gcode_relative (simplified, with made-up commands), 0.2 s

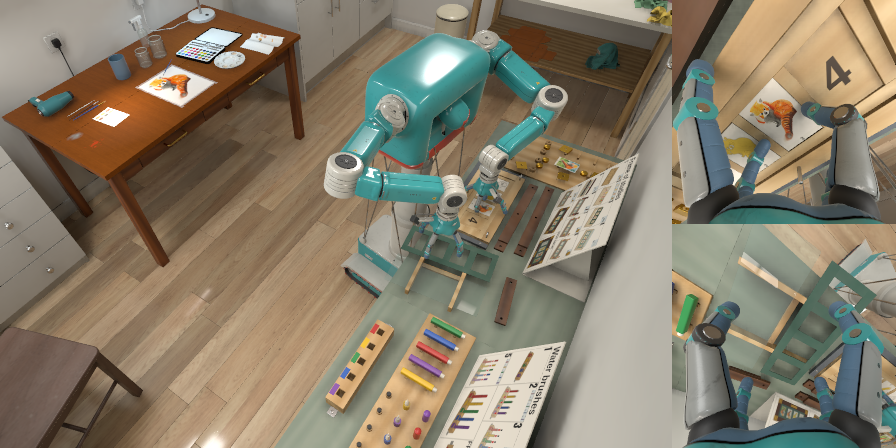R 362 -393 161, -1 -1 -100, -1 100 -1, 118, tips 0 -66 123, 67 0 123, 0 66 123, -66 0 123. L 324 -59 29, 2 0 -100, 16 -99 0, 52, tips 0 33 123, 87 0 115, 0 -32 123, -89 0 114. Base. Camera 739 -1179 1246, -46 44 -77, 73 69 -4

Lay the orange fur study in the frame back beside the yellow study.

T1 G91 G1 X0.0 Y0.0 Z0.0 A0.0 B0.0 C0.0 S118.0
T2 G91 G1 X0.6 Y1.1 Z17.9 A0.0 B0.0 C0.0 S64.3
T2 M100 (thumb) 0.0 4.5 -0.3
T2 M100 (index) 4.9 0.0 -3.4
T2 M100 (middle) 0.0 -5.0 -0.3
T2 M100 (ring) -4.4 0.0 -3.6
